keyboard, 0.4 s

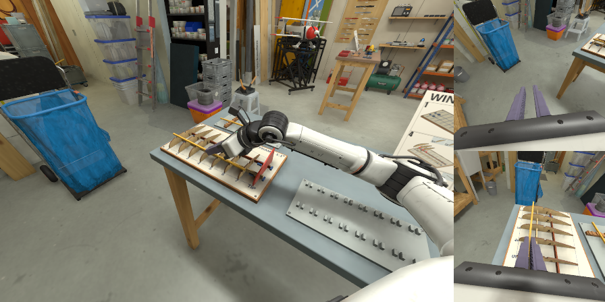R -56 365 469, -64 62 45, 58 0 81, 5. L -520 265 134, -22 67 71, 96 0 29, 20. Base. Head -24 38. Camera 411, 0 62 79, 100 0 0

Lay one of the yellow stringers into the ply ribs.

R> d1 f2 x5
